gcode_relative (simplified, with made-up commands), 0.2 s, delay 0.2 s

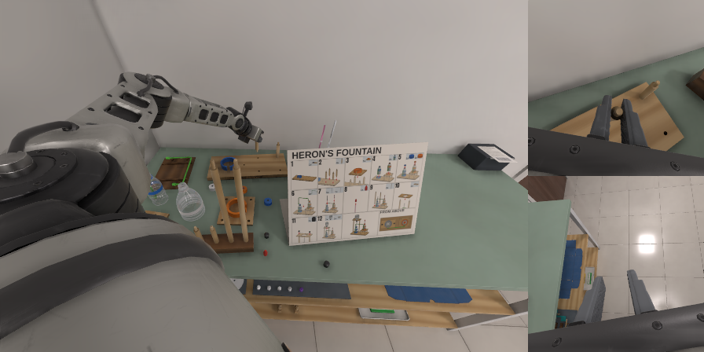R 338 -446 403, 47 -33 -82, -57 -82 0, 31. L 575 574 131, 67 15 -73, 18 -98 -4, 14. Base. Head 45 43. Camera 99 58 573, 51 51 -69, 71 -71 0

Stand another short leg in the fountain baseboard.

T2 G91 G1 X1.2 Y0.9 Z-6.1 A-0.9 B0.7 C1.5 S0.0
